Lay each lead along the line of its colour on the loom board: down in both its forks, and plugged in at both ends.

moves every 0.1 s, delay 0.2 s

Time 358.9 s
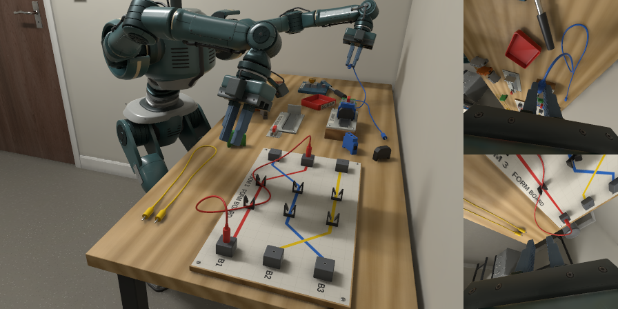C526 R498580429468586461570493429024e448529485 L610585609469586459591514460013e563553668

L496500483500502500500 B500506511
L496500481500503500500 B500507513
L496500481499503500500 B500507514
L496500479499503500500 B500507515
L495500477500503500500e505490489 B500508515
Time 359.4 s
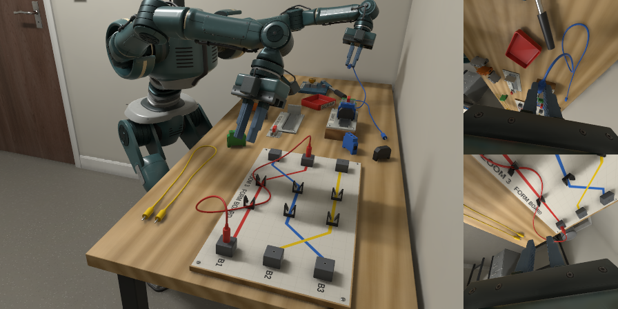C526 R507580434470586459573493432024e456529487 L610585609469586459591514460013e564550672

L494499475500503500500 B500509516
L494499475500503500500 B501510517
L494500473500504500500 B501510519
L494500472500504500500 B500510520
L493500470500504500500 B500510521
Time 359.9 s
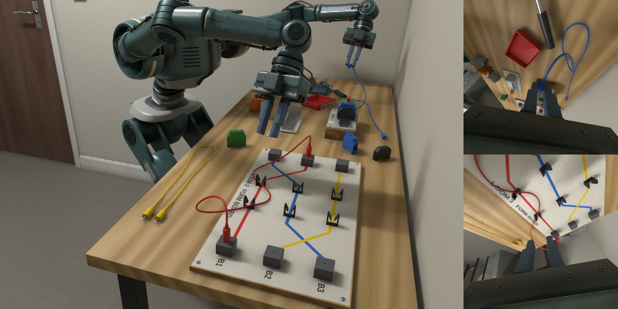C526 R519580440472586458576493436024e464530490 L610584609469586459591513460013e566546675

L493500470500504500500 B500511521
L493500468499504500500 B500512521
L492500467499504500500 B500512522
L492500467500505500500 B500512523
L492500466500505500500 B500512524
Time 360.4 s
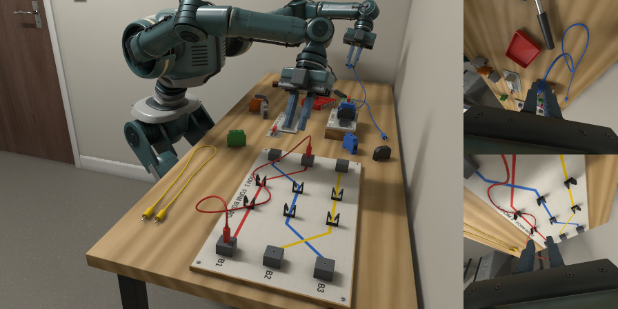C526 R535580450476586456581493442024e477530496 L610585609469586459591514460013e568543679

L492500465500505500500 B500513524
L492500465500505500500e508491476 B500513524
L492499464500505500500 B500513525
L492499464500504500500 B500513525
L491500464499504500500 B500514525
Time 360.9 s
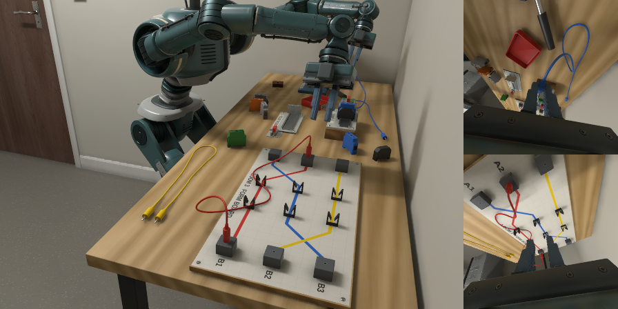C526 R554580464480586454586493450024e493529505 L610585610469586459591514460013e571538682

L491500463499505500500 B500514525
L491500463500505500500 B500513526
L492500463500505500500 B500513526
L492500463500505500500 B500513525
L492500464500505500500 B500513525
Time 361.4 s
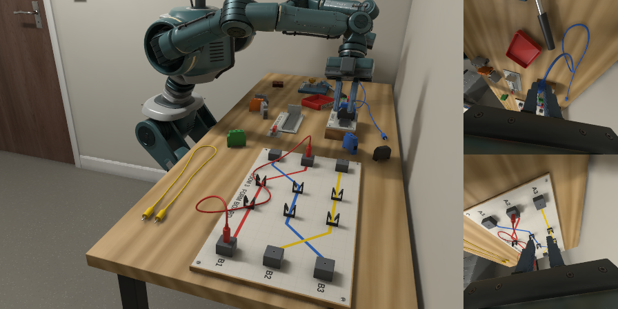C526 R571580480485586452591493459024e506529515 L610585610469586459591514461013e573537685

L491500465500505500500 B500513525
L491499465499505500500 B500513525
L492500466499504500500 B500513523
L492501466500504500500 B500513523
L492500466500504500500e503497470 B500512523
